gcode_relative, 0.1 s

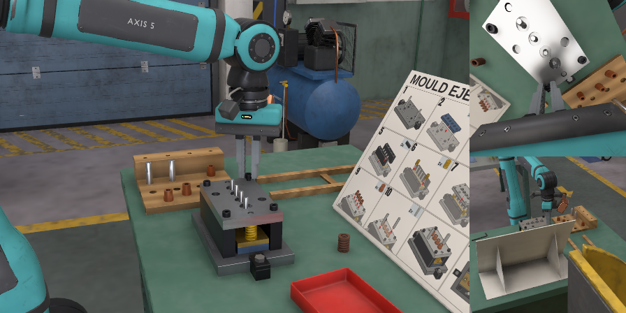R 424 62 103, -1 0 -100, -89 45 0, 12. Camera 171 -744 431, 26 91 -34, 96 -27 -1

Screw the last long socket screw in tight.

G91 G1 X0.0 Y0.0 Z0.0 A0.0 B-0.1 C-11.9 S0.0
